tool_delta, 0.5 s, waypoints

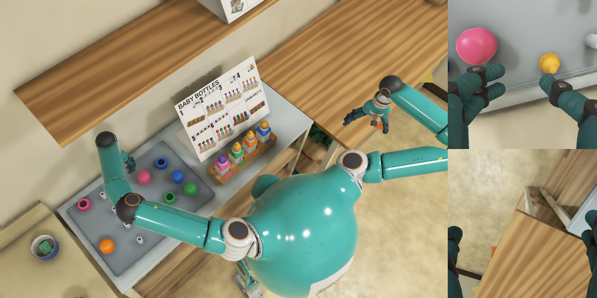R 554 1171 771, 0 100 1, -95 0 30, 126, tips 0 -75 146, 12 74 147, -12 74 147. L -387 1355 663, 2 100 0, -92 2 -39, 36, tips 0 27 146, 12 -26 146, -12 -26 147. Base. Camera 1453, 1 87 49, 100 -2 0

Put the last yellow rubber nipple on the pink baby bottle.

L491548519499500485501t500500500i500500501m500500500 B500500500
